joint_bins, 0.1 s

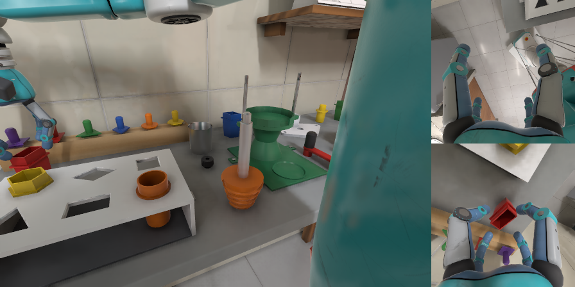R joints 84 30 -74 56 88 -85 5, 592 -151 90, 0 1 -100, 79 61 1, 61, tips 0 -37 123, 37 0 123, 0 37 123, -37 0 123. L joints 98 50 -55 104 -70 108 -9, 395 139 329, 0 0 -100, 0 -100 0, 126, tips 0 73 123, 73 0 123, 0 -73 123, -73 0 123. Torso joints 397. Base. Head -56 25. Camera 129 -77 241, 50 -75 -43, -83 -56 0

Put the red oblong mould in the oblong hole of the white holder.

126 127 128 127 127 130 128 124 128 128 128 128 128 128 128 128 128 128 128 128 128 128 128 128 128 128 128 255 128 128 128 128 128 128 128 128 128 128 128 128 128 128 128 128 128 128
